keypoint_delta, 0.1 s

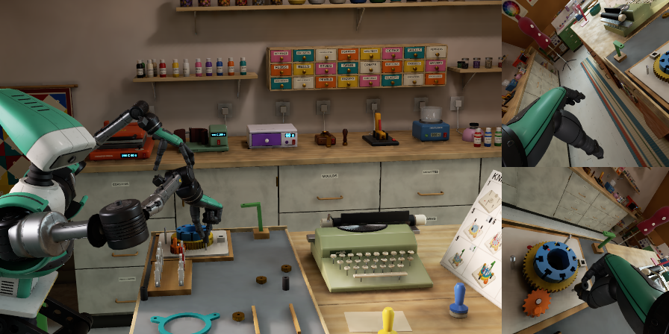R -146 617 1779, 3 100 1, 58 -3 81, 4, tips 15 34 124, 16 60 125, 7 45 63, -10 43 55, -22 42 51. L -273 501 2129, 0 100 -1, -100 0 -8, 96, tips 15 12 123, 21 -106 124, 4 -106 125, -13 -107 122, -28 -104 102. Base. Camera 701, 0 23 97, 100 2 0

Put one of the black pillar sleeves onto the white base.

R499505500503500504498501496t501513495i502488496m500500500r500500500l500500500 B500500500
